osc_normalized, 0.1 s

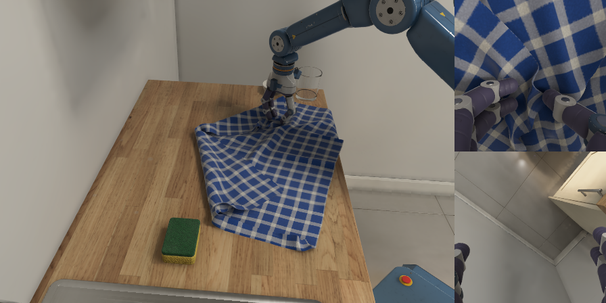R 693 -256 227, -2 7 -100, 5 100 7, 126, tips 0 -75 146, 12 74 147, -12 74 147. L 651 264 23, 0 0 -100, -100 -3 0, 26, tips 0 22 145, 12 -21 147, -12 -21 147. Camera -14 1048 646, 60 -53 -60, -65 -76 2

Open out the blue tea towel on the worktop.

[0.000, 0.000, 0.000, 0.000, 0.000, 0.000, -1.00, 0.000, 0.000, 0.000, 0.000, 0.000, 0.000, 0.000, 0.000, 0.000, -0.001, -0.005, -0.007, 0.000, 0.000, 0.000, 0.60, 0.000, 0.000, 0.000, 0.000, 0.000, 0.000, 0.000, 0.000, 0.000]
